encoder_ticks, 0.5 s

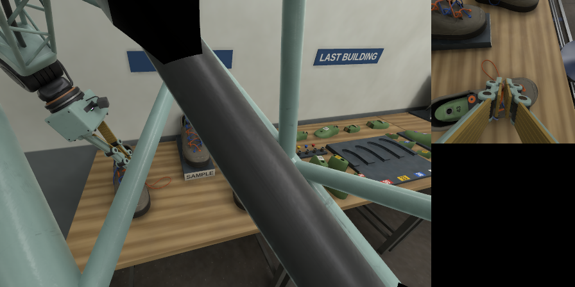R joints -28 53 73 -23 71 141, 857 297 157, -4 -44 -90, -98 20 -5, 5. Torso joints 162. Camera 305 176 585, 79 -25 -56, -28 -96 3
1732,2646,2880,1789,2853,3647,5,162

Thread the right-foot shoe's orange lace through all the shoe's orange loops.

1729,2651,2878,1796,2843,3648,0,162
